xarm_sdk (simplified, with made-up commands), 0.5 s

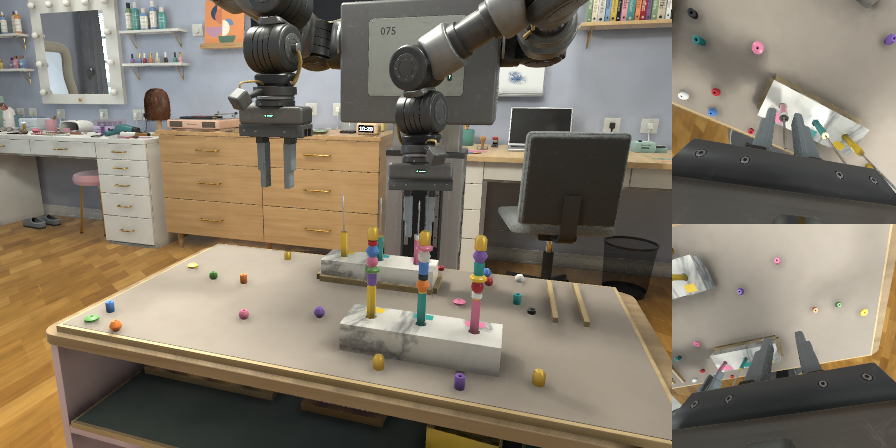R 543 -152 214, 0 0 -100, 0 -100 0, 32. L 424 69 116, 14 4 -99, 24 -97 0, 24. Base. Camera 1298 206 355, -92 -31 -25, -32 95 0
right.set_servo_cartesian([542.6, -152.1, 214.2, 179.9, 0.0, 0.2])
right.set_gripper_position(244)
left.set_servo_cartesian([424.1, 68.6, 115.6, -179.8, -8.1, 13.7])
left.set_gripper_position(182)
base.move(0.0, 0.0, 0.0)

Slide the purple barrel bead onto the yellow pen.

right.set_servo_cartesian([542.4, -152.2, 214.0, 179.9, 0.0, 0.2])
left.set_servo_cartesian([488.3, 97.1, 175.3, -179.7, -7.8, 14.6])
